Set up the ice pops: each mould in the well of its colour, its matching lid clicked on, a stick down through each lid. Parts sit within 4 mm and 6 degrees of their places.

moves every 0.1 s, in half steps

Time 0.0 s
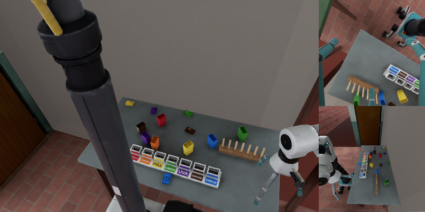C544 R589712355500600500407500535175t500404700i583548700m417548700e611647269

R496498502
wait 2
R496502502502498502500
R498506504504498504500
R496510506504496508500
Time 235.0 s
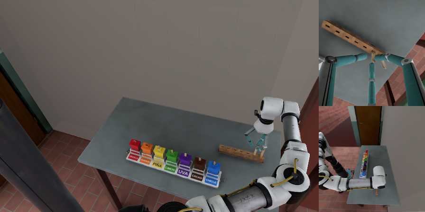C544 R605750427500600500593500463018t500479700i511507699m490506699e585674338

Ri493496499m507496498
Ri494497499m505497499
Ri494497499m504498499
Ri492497498m507497498
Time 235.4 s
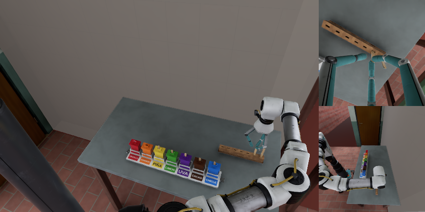C544 R605750427500600500593500463010t500479700i506503699m494502699e585674338

Ri491497498m509497497
Ri490497497m511498496
Ri489498496m512500496
Ri489500496m513501496
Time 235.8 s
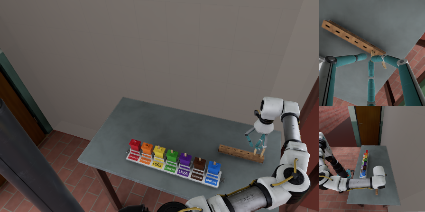C544 R605750427500600500593500463009t500479700i505501699m495501699e585674338

Ri489501496m513501496
R497486496
R497466496
R492438498
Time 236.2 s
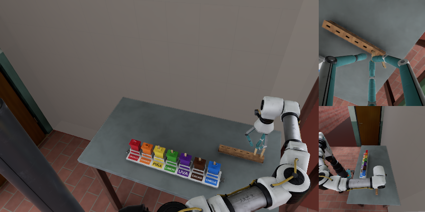C544 R605749427500600500593500463010t500479700i506503699m496503699e585674338

R482410500
R456400502
R421406504e498480508
R388422507e499482511
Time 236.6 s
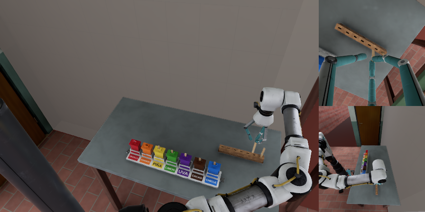C544 R600735427500600501593500463010t500479700i506504699m496503699e585671338

R369438509499500502500
R359450511
R355460511
R353464510
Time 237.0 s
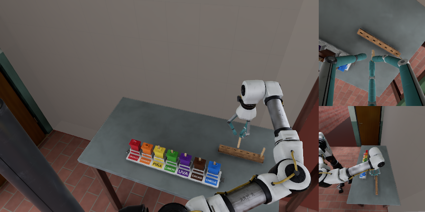C544 R578726429500600500593500463010t500479700i506504699m496503699e584669341

R353468510
R353472510501500503500
R353476510
R351478509e475492552
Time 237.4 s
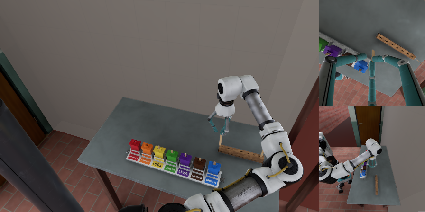C544 R555721431500600501593501463010t500479700i506504699m496503699e581669348

R350480511e471486561
R350480511499500502500e462488564
R350482511
R352484511498500504500
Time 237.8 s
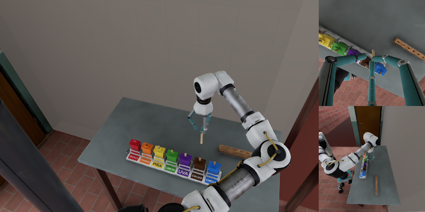C544 R531718434499600501593501463010t500479700i506504699m496503699e575667359

R350486511
R351490509
R351490509501500503500
R351492509e434490572
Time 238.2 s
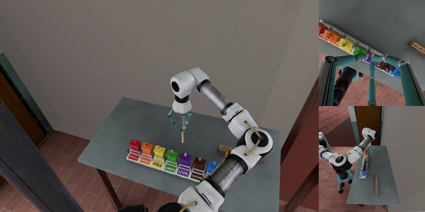C544 R506717436498600500593502463010t500479700i506504699m496503699e566666372

R350494511
R350496511501500503500
R350498511
R358502510501500503500
